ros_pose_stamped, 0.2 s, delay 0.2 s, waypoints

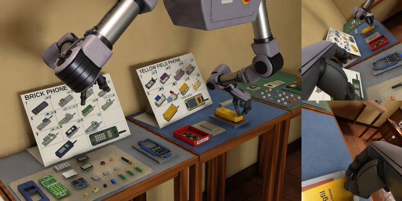R 187 -432 56, 1 0 -100, -74 -67 -1, 5, tips 15 34 124, 21 57 125, 5 53 124, -12 43 56, -28 40 51. L 319 281 289, 0 -17 -99, -18 97 -17, 96, tips 15 12 123, 26 -105 124, 5 -106 125, -16 -106 122, -40 -102 103. Base. Camera -832 924 767, 73 -58 -36, -63 -78 -3
right_pose: {position: {x: 0.1873, y: -0.4320, z: 0.0561}, orientation: {x: -0.915, y: 0.405, z: -0.007, w: 0.001}}
right_gripper: {position: 0.0054}
right_thumb: {thumb_x: 0.0146, thumb_y: 0.0342, thumb_z: 0.1238}
right_index: {index_x: 0.0213, index_y: 0.0566, index_z: 0.1250}
right_middle: {middle_x: 0.0050, middle_y: 0.0526, middle_z: 0.1243}
right_ring: {ring_x: -0.0118, ring_y: 0.0428, ring_z: 0.0558}
right_little: {little_x: -0.0278, little_y: 0.0404, little_z: 0.0505}
left_pose: {position: {x: 0.3194, y: 0.2813, z: 0.2887}, orientation: {x: 0.088, y: -0.992, z: 0.086, w: 0.009}}
left_gripper: {position: 0.0960}
left_thumb: {thumb_x: 0.0150, thumb_y: 0.0120, thumb_z: 0.1231}
left_index: {index_x: 0.0259, index_y: -0.1055, index_z: 0.1244}
left_middle: {middle_x: 0.0050, middle_y: -0.1062, middle_z: 0.1253}
left_ring: {ring_x: -0.0161, ring_y: -0.1063, ring_z: 0.1217}
left_little: {little_x: -0.0397, little_y: -0.1021, little_z: 0.1032}
base: {forward: 0.0000, left: 0.0000, turn_left: 0.000}

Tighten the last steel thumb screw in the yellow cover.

right_pose: {position: {x: 0.1878, y: -0.4316, z: 0.0571}, orientation: {x: -0.802, y: 0.597, z: 0.002, w: 0.000}}
right_gripper: {position: 0.0000}
right_thumb: {thumb_x: 0.0159, thumb_y: 0.0430, thumb_z: 0.1214}
right_index: {index_x: 0.0213, index_y: 0.0505, index_z: 0.1233}
right_middle: {middle_x: 0.0050, middle_y: 0.0498, middle_z: 0.1224}
right_ring: {ring_x: -0.0117, ring_y: 0.0428, ring_z: 0.0557}
right_little: {little_x: -0.0272, little_y: 0.0388, little_z: 0.0519}
left_pose: {position: {x: 0.3197, y: 0.2807, z: 0.2887}, orientation: {x: 0.088, y: -0.992, z: 0.086, w: 0.009}}
